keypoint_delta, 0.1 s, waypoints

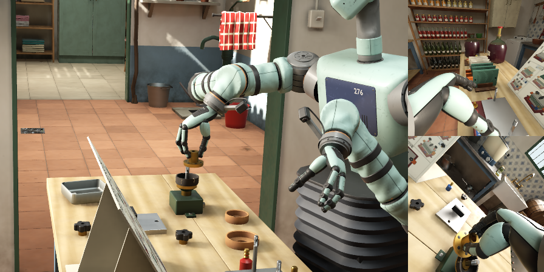R -6 408 1578, 0 100 0, -98 0 -22, 15, tips 13 23 105, 18 51 106, 4 50 105. L 212 381 1203, -64 70 -31, -44 0 90, 81, tips 13 10 103, 18 -89 104, 3 -90 105. Base. Camera 571, 1 23 97, 100 -5 0

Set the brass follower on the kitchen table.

R504523484486500494515500501t502518494i499487495m500495498 L500500500500499500499499500t500500500i500500500m500500500 B500500500
